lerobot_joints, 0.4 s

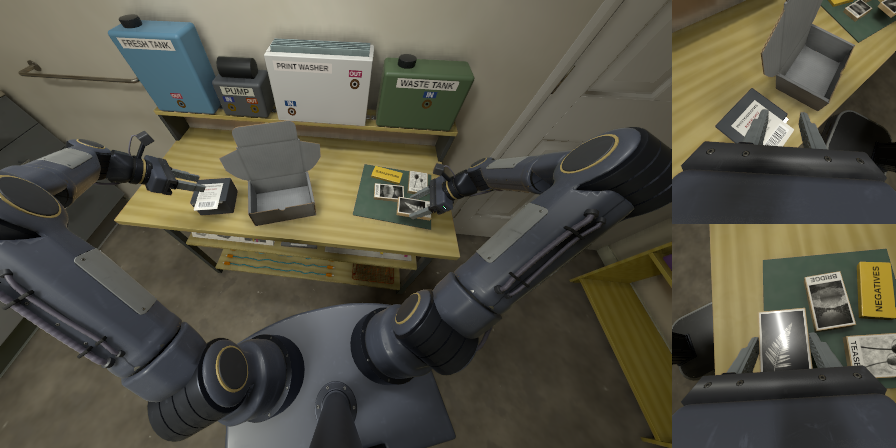R joints 47 29 10 96 19 54 61, 438 -371 64, 25 55 -80, 91 -41 0, 70. L joints 13 36 -14 71 35 70 78, 584 297 173, 27 -62 -74, -90 -43 3, 44. Torso joints 434. Base. Camera 41 -15 674, 53 -11 -84, -21 -98 0
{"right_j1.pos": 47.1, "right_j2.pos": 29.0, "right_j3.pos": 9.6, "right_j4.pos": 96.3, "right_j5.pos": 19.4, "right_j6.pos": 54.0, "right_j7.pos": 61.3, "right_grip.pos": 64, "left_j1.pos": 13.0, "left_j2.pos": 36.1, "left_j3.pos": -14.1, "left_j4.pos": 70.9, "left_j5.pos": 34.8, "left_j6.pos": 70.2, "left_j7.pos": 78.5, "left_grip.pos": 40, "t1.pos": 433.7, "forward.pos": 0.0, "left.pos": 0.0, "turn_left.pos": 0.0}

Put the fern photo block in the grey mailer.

{"right_j1.pos": 35.6, "right_j2.pos": 25.5, "right_j3.pos": 11.2, "right_j4.pos": 98.8, "right_j5.pos": 17.6, "right_j6.pos": 53.0, "right_j7.pos": 71.7, "right_grip.pos": 55, "left_j1.pos": 13.0, "left_j2.pos": 36.1, "left_j3.pos": -14.1, "left_j4.pos": 70.8, "left_j5.pos": 34.8, "left_j6.pos": 70.2, "left_j7.pos": 78.5, "left_grip.pos": 40, "t1.pos": 433.7, "forward.pos": 0.0, "left.pos": -0.2, "turn_left.pos": 0.0}
